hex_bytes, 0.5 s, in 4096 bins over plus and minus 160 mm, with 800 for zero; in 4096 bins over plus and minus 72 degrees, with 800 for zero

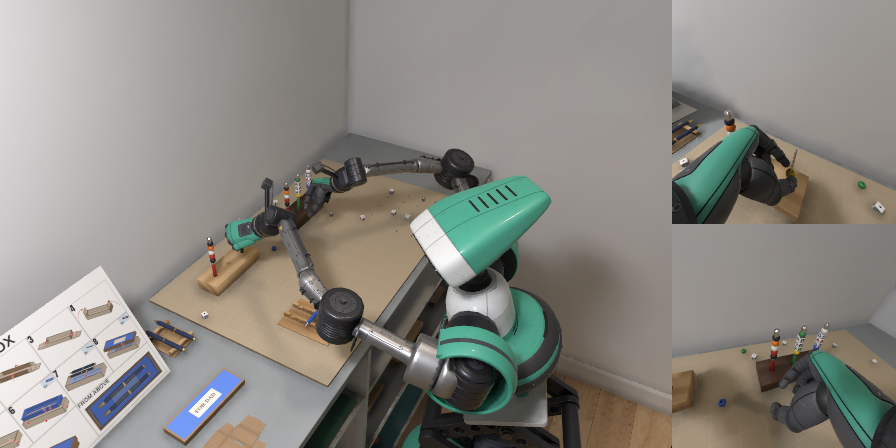R -72 972 1422, -43 89 -15, -34 0 94, 12, tips 15 28 124, 16 65 125, 6 43 74, -10 40 66, -21 39 60. L -260 982 1304, -12 76 64, 98 -3 21, 6, tips 16 -31 125, 16 -61 126, 7 -44 68, -10 -41 60, -22 -40 55. Base. Camera 1092, 0 58 81, 100 -1 0

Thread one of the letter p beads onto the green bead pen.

CDA8E18437D76C87C5E098008008008008008008008008008008008008008008005FB82845F805801800E368008128007FA7DD7FE7FA8148468017FA82D801801823800800800
